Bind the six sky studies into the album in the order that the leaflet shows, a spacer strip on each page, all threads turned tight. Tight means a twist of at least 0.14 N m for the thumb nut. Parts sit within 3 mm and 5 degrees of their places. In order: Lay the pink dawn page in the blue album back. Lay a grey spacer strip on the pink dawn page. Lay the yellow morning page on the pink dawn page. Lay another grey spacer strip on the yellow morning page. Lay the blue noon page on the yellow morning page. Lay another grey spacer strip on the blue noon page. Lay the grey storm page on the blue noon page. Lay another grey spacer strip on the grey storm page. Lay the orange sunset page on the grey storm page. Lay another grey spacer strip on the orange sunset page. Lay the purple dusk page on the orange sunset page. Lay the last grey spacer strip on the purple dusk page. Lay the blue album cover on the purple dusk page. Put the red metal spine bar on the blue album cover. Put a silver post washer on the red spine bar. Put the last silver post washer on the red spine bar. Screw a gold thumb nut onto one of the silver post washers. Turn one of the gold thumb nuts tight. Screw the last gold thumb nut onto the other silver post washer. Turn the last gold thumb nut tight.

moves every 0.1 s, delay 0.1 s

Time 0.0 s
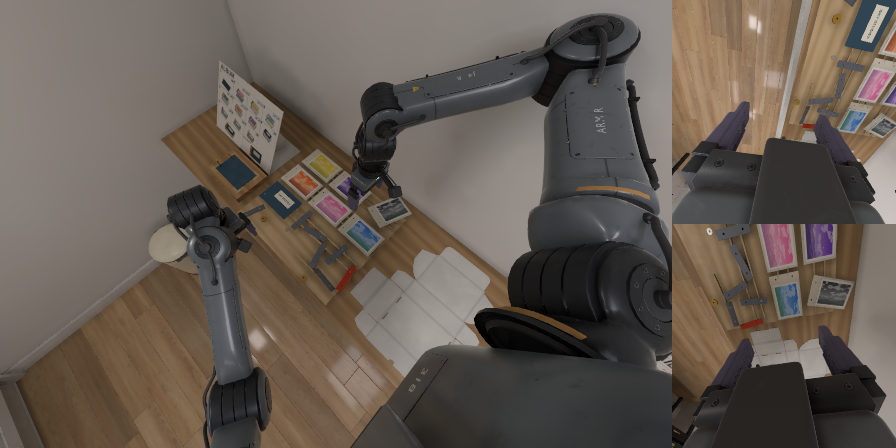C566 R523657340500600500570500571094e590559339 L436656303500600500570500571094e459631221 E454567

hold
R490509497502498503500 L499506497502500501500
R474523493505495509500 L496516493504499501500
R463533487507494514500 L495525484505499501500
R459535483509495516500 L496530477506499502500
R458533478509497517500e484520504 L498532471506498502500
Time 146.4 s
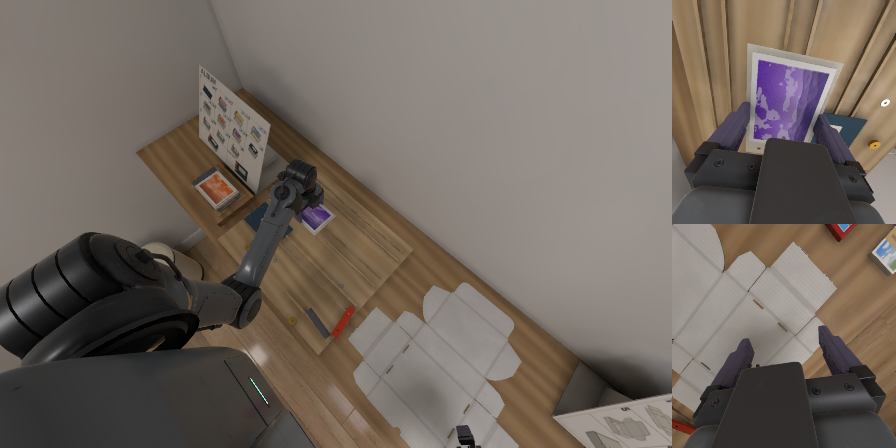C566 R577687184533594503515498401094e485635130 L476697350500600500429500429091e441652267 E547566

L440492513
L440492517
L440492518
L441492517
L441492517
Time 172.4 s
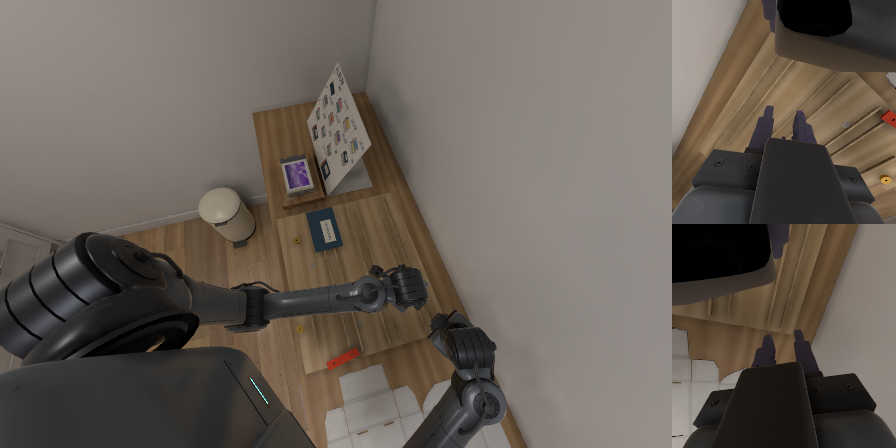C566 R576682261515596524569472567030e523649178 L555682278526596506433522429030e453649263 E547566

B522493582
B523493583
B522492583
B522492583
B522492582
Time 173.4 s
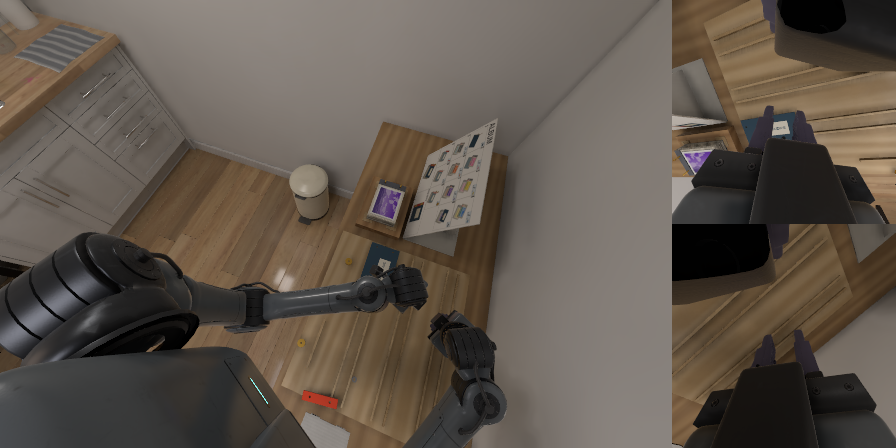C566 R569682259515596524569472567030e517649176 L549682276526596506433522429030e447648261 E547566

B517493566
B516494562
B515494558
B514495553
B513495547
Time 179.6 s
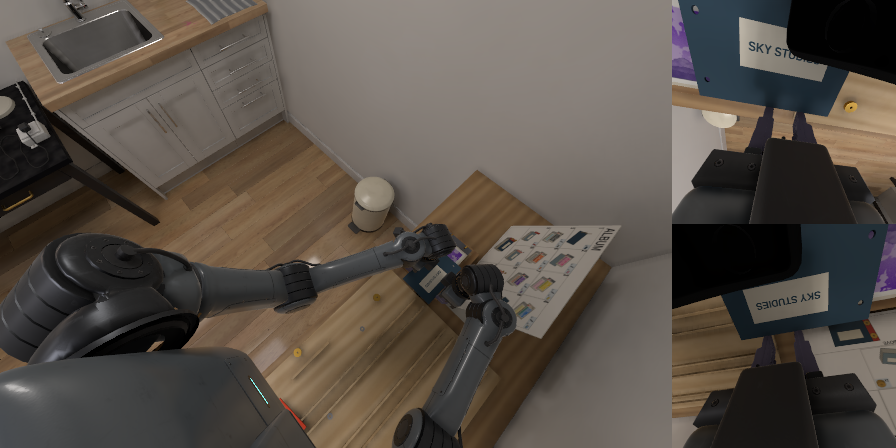C566 R582696278501600499574500567030e541640204 L559696303499600501426499432030e476638274 E547566

R516499525 L522499519
R511499518 L516499513
R506499512 L511498507
R501500507
hold
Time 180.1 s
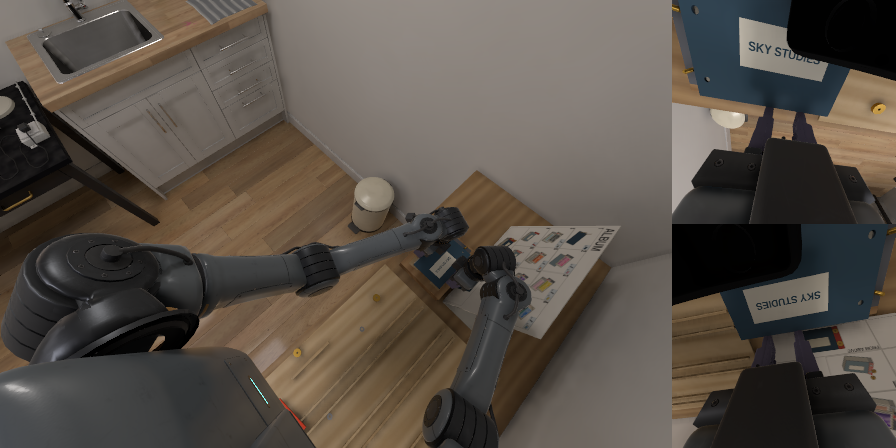C566 R592698288501600499575500566030e551633212 L570698313499600501426500433030e487631281 E547566

hold
hold
hold
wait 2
R502499508 L507499503
R507500513 L512499508
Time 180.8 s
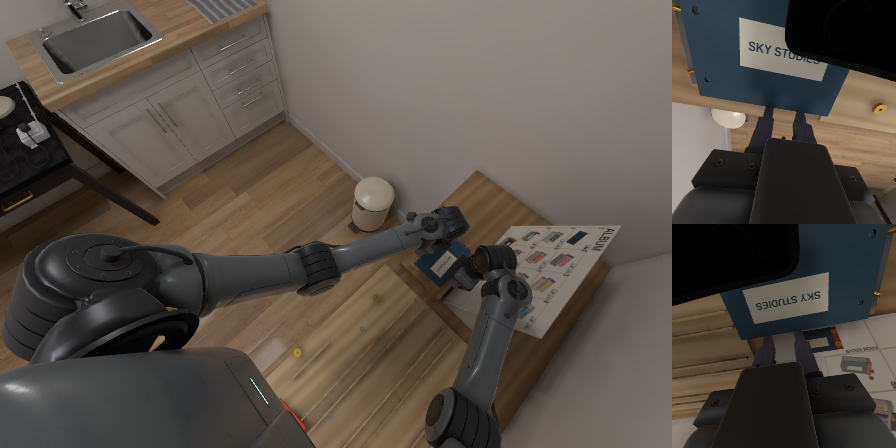C566 R592696290501600499574500568030e552631213 L570696315499600501427500432030e487629281 E547566

R509500516502500501500 L515499511
R507501513 L513501508500501499500
R502503508 L508503502
R499504504 L504503499
R497503503 L502502498
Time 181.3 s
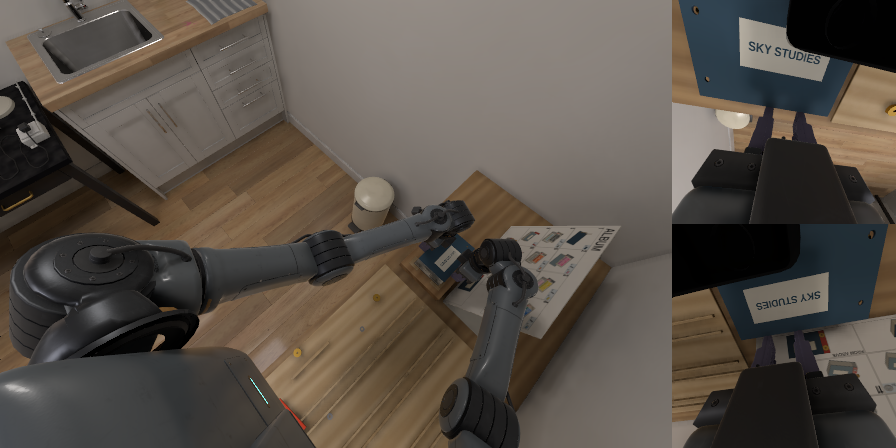C566 R597697295500600500574500567030e557624218 L574697319499600501426500433030e494621285 E547566

hold
hold
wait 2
R498501503 L503500497
R499502503 L503501497500499499500
R499502503 L503502497
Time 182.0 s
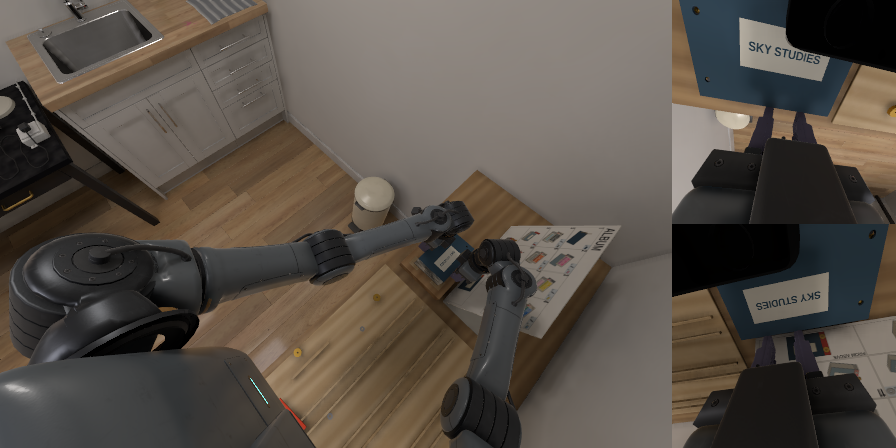C566 R597698295500600500574500567030e557624218 L575698320499600501426500433030e494621285 E547566

R498502503 L503502498
R497502503 L502502498
R497503503 L502502497
hold
L502500497
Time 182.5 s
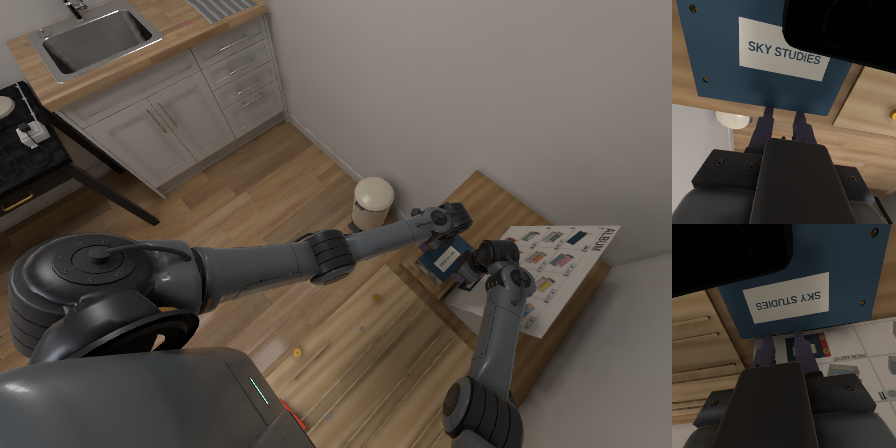C566 R597699295500600500574500567030e558624219 L575699320499600502427501432030e494620285 E547566

hold
hold
L503499498
R498499504
R497500504
L502500498
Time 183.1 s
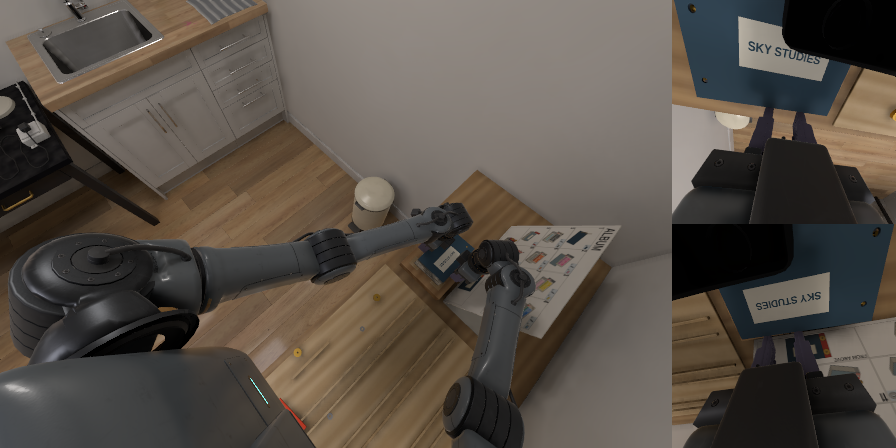C566 R597700295500600500574500567030e558623219 L575700320499600502427501432030e495620286 E547566

L501500497
R495499503
R496499502
R496500502 L502500496
R498500502
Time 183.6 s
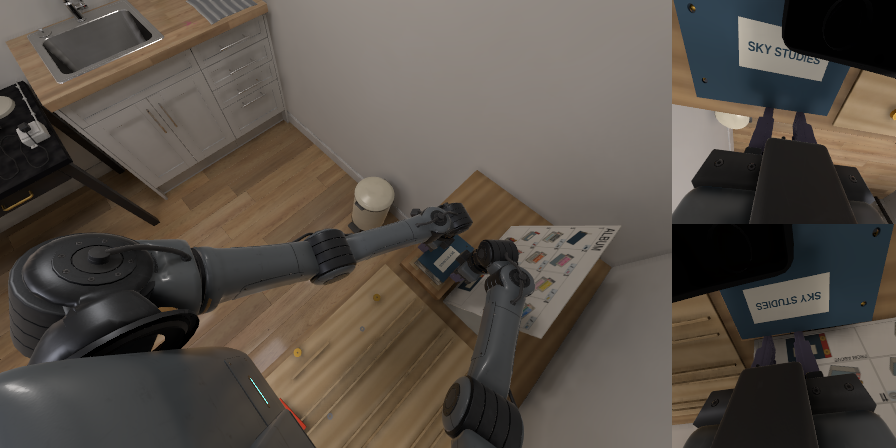C566 R597700295500600500574500567030e557624219 L575700320499600502427501432030e494620285 E547566

hold
L503499497
R498500503 L504500498
hold
R498500504 L503499498
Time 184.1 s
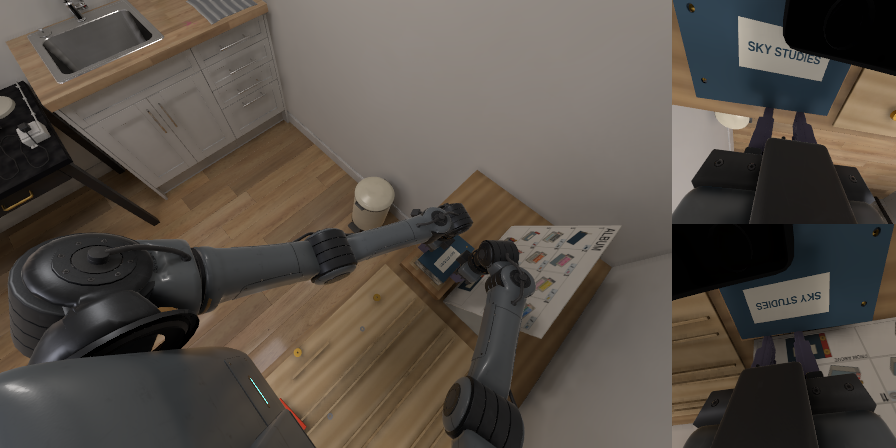C566 R597700295500600500574500567030e558623219 L575700319499600502427501432030e495620285 E547566

hold
R496500503 L501499497
L501500497
hold
hold
